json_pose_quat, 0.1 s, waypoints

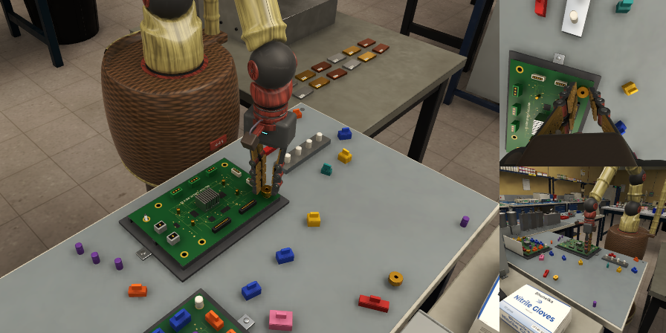R 507 -134 938, 0 0 -100, 95 31 0, 23. Base. Camera 994 -690 1610, -53 55 -65, 71 70 1
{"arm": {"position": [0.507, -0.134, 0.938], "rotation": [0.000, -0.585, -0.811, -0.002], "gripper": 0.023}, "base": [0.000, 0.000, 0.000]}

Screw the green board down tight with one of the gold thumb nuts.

{"arm": {"position": [0.506, -0.134, 0.938], "rotation": [0.000, -0.802, -0.597, -0.001], "gripper": 0.000}, "base": [0.001, 0.000, 0.000]}
